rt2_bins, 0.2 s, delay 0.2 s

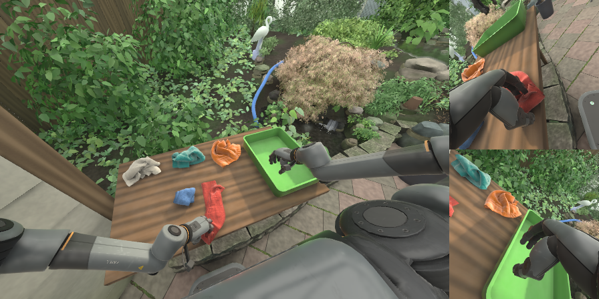R 440 -399 174, 0 0 -100, 100 0 0, 45, tips 16 16 124, 26 77 125, 6 78 125, -15 78 121. L 313 8 26, -1 5 -100, -46 88 5, 44, tips 17 -20 123, 26 -79 125, 6 -82 125, -15 -74 121. Base. Camera 125 -26 745, 64 -23 -73, -33 -94 0

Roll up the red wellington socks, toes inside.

0 128 128 128 128 128 128 135 128 128 128 128 128 128 128 128 128 128 128 128 128 129 126 116 121 128 154 128 128 128 128 128 128 128 130 127 128 128 128 128 128 128
